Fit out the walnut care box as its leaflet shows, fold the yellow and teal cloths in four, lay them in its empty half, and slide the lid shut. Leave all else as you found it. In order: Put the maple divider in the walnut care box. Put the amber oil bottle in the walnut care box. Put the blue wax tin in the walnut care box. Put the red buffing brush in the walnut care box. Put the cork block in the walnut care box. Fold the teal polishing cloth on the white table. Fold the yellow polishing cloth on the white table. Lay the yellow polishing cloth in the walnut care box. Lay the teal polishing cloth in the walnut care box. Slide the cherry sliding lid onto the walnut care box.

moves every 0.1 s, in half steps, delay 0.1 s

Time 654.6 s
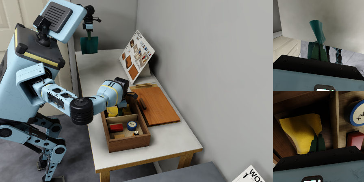C535 R491726501500600500526500403006e451663436 L423675663500600500529500404003e355648686

hold
hold
hold
hold
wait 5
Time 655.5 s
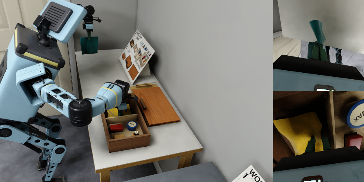C535 R492727500500600500526500403022e451663435 L423675663500600500529500404003e355648686

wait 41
R500482500 L509500479500498500500
R500460500 L520500457500496500500
R500438498 L533498436500492500500
R500424498 L543496420500490500500
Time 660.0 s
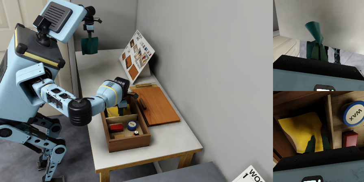C535 R492721500500600500526500403022e450662435 L425675657500600500531500405003e358648685

R500418500e498472501 L548496410500490500500e569474467
R500424500 L548498408500490500500e568474463
R498438500 L548498408500490498500e570474457
R500456500 L548500407500488498500
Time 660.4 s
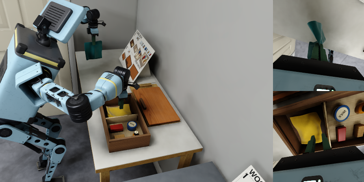C535 R492705500500600500526500403022e450657435 L436675638499600500538500408003e372643679

R500478500 L548498407500488500500
L548498407500490500500
L548496408500490500500e562478436
L548496410500490498500e559478432
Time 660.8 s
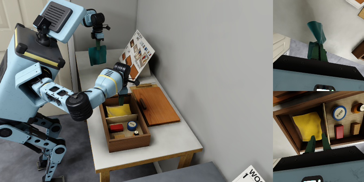C535 R492700500500600500526500403022e450656436 L448674615499600500547500412003e391638664

R500500500 L547498412500490498500e555486431
L544500418500490498500e551492432
L534498434498492500500e538492443
L523498454498494500500
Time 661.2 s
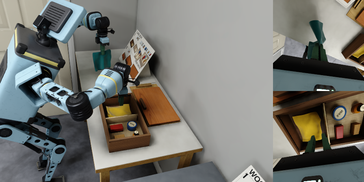C535 R492701500500600500526500403022e450656436 L456674599500600500552500415003e400636652

L511500478
hold
hold
hold
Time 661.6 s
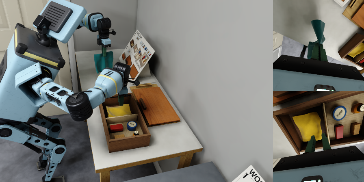C535 R492700500500600500526500403022e450655436 L458674595500600500554500416003e403635647

hold
hold
hold
hold
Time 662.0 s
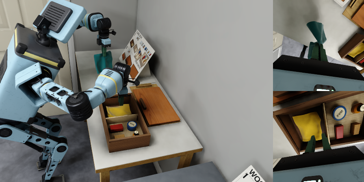C535 R492701500500600500526500403022e450656436 L458674595500600500554500416003e403635647

B500499499
B501496496
B501491492
B502485488
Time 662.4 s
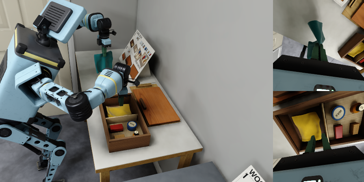C535 R492700498500600500525500403022e450656435 L459674594500600499553499415003e404635646

B502479483
B502475479
B503471476
B503468473
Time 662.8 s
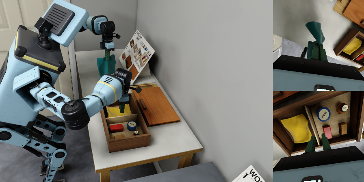C535 R494700482500600500520500402022e449655423 L466674579500600500548500412003e413635636

B503466471
B503464470
B503463469
B503464469
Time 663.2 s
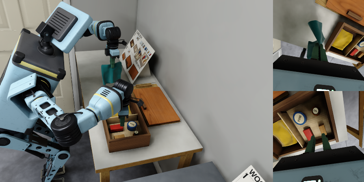C535 R495700456500600500511500401022e445656402 L476674555500600500541500409003e428635617

B503464469
B503466471
B503468473
B503471476
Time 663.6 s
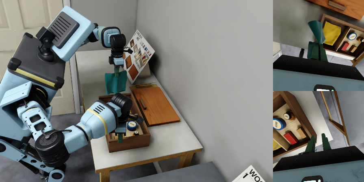C535 R494701429500600500502500400022e439656379 L484674530500600500532500405003e442635596

B503475479
B502479482
B502484486
B501489490
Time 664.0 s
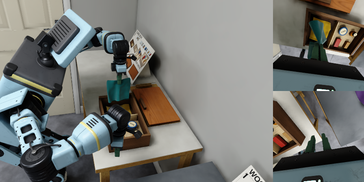C535 R492701410500600500496500400022e433656362 L489674511500600500526500403003e452635577

B501494495
hold
hold
hold
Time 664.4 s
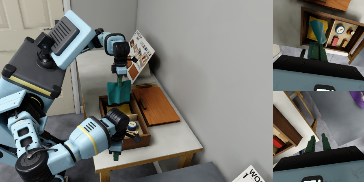C535 R492701408500600500495500400022e432656360 L489674509500600500525500403003e453635575

hold
hold
hold
hold
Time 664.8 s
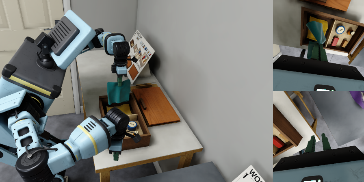C535 R491701408500600500495500400022e432656360 L489674509500600500525500403003e453635575

hold
hold
hold
hold
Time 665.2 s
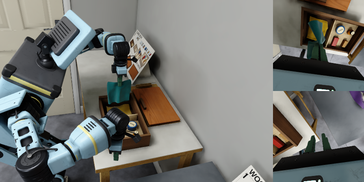C535 R491700408500600500495500400022e432656360 L489674509500600500525500403003e453635575

hold
hold
hold
hold
